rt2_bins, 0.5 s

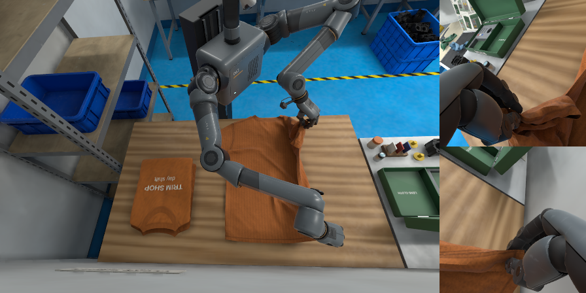R 746 -300 136, 1 1 -100, 88 48 1, 0, tips 18 48 119, 25 60 125, 6 56 124, -13 53 121. L 442 40 178, -1 1 -100, -98 -21 1, 0, tips 17 -47 119, 25 -60 124, 6 -61 124, -13 -55 121. Base. Camera 565 -567 957, -38 30 -87, 73 68 -8

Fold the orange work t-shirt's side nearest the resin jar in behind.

0 146 142 108 136 113 112 255 128 128 128 128 128 128 128 128 128 128 128 128 152 151 100 127 129 110 255 128 128 128 128 128 128 128 128 128 128 128 128 128 128 128
